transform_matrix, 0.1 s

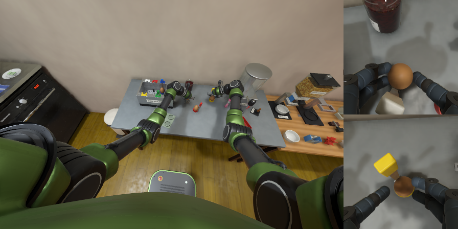R 785 -259 78, 47 3 -88, 7 -100 0, 32, tips 0 -25 145, 12 24 147, -12 24 147. L 747 -45 73, 53 -19 -83, -34 -94 0, 30, tips 0 25 145, 12 -22 146, -12 -23 146. Base. Camera 104 7 808, 52 7 -85, 12 -99 0
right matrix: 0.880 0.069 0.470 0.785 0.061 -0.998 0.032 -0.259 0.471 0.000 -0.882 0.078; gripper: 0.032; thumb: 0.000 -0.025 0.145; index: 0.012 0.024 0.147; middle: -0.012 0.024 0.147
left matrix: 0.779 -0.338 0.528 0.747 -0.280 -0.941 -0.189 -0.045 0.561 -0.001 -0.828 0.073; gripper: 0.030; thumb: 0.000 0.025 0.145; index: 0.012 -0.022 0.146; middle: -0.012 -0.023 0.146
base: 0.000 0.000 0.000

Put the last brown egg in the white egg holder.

right matrix: 0.822 0.239 0.516 0.772 0.203 -0.971 0.126 -0.246 0.531 0.002 -0.847 0.101; gripper: 0.028; thumb: 0.000 -0.023 0.145; index: 0.012 0.022 0.146; middle: -0.012 0.021 0.147
left matrix: 0.779 -0.338 0.528 0.743 -0.280 -0.941 -0.190 -0.046 0.561 0.000 -0.828 0.054; gripper: 0.015; thumb: 0.000 0.015 0.142; index: 0.012 -0.014 0.144; middle: -0.012 -0.014 0.144
